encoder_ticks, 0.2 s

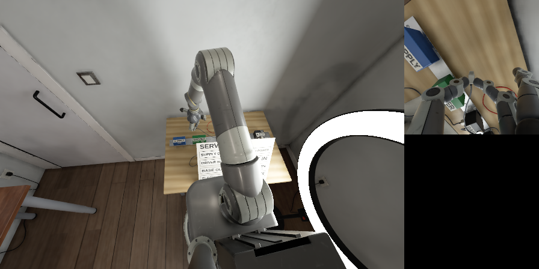R joints -6 53 3 98 -13 35 39, 616 77 76, 0 0 -100, 80 -60 0, 8, tips 0 -17 175, 30 97 176, 0 13 178, -30 95 176. Torso joints 885. Base. Camera 8 144 940, 52 -10 -85, -19 -98 0
1982,2647,2079,3158,1895,2442,2494,8,0,-17,175,30,97,176,0,13,178,-30,95,176,885,0,0,2048

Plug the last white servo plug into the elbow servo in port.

1994,2583,2078,3196,1880,2480,2526,0,0,1,168,30,97,176,0,-16,163,-30,94,177,884,0,0,2048
